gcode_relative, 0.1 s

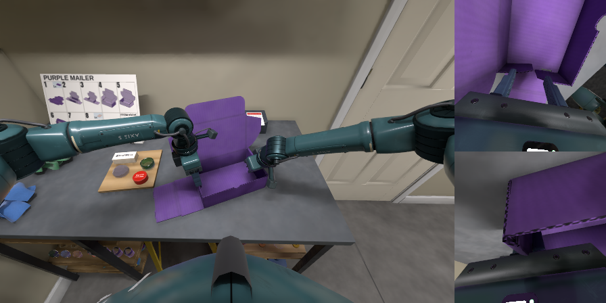R 556 -94 20, 45 18 -88, -38 92 0, 9. L 469 112 79, 4 -8 -100, -93 -36 -1, 58. Base. Head 1 43. Camera 107 2 520, 74 1 -68, 2 -100 0

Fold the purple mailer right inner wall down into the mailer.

T1 G91 G1 X-0.1 Y-1.7 Z1.0 A-1.4 B-0.4 C0.0 S24.0
T2 G91 G1 X0.0 Y0.0 Z0.0 A0.0 B0.0 C0.0 S59.9
